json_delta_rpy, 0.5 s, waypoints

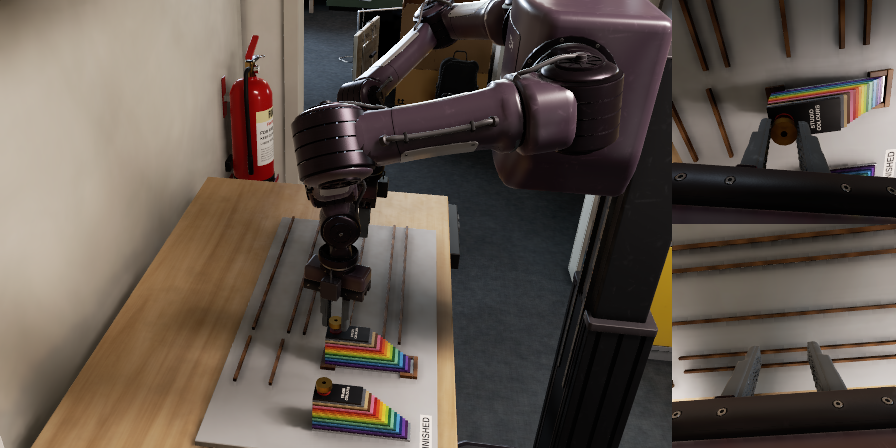R 360 -222 894, 0 0 -100, 2 -100 0, 48. L 380 59 848, 0 1 -100, -98 22 0, 26. Base. Camera 262 1047 1632, 11 -86 -50, -99 -14 3

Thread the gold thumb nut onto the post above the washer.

{"right": {"position": {"x": 0.1, "y": -0.2, "z": 0.1}}, "left": {"position": {"x": 0.2, "y": -0.4, "z": -0.6}, "rotation": {"roll": 0.1, "pitch": 0.3, "yaw": -59.4}, "grip": 0.16}, "base": {"forward": 0.0, "left": -0.1, "turn_left": 0.0}}
